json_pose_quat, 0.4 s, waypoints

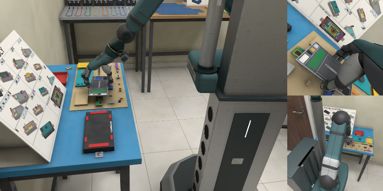R 6 579 50, 1 0 -100, -8 100 0, 68, tips 16 5 124, 21 88 126, 4 88 125. Base. Camera -875 431 542, 85 -4 -53, -2 -100 3
{"arm": {"position": [0.006, 0.579, 0.050], "rotation": [0.003, -0.038, 0.999, 0.002], "gripper": 0.068, "thumb": [0.016, 0.005, 0.124], "index": [0.021, 0.088, 0.126], "middle": [0.004, 0.088, 0.125]}, "base": [0.000, 0.000, 0.000]}

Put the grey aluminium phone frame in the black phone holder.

{"arm": {"position": [0.018, 0.558, 0.052], "rotation": [0.004, -0.031, 0.999, -0.003], "gripper": 0.054, "thumb": [0.016, 0.013, 0.124], "index": [0.021, 0.083, 0.126], "middle": [0.004, 0.084, 0.124]}}
